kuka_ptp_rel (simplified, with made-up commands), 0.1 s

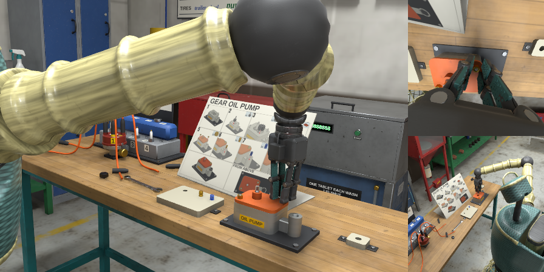R joints 131 59 40 107 -74 -72 -141, 696 -408 94, 0 0 -100, -4 -100 0, 19. Torso joints 545. Camera -68 -945 447, 66 72 -23, 74 -67 3

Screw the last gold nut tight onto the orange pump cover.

PTP_REL {A1 -0.11, A2 -0.01, A3 0.08, A4 -0.03, A5 0.00, A6 -0.01, A7 -2.74}
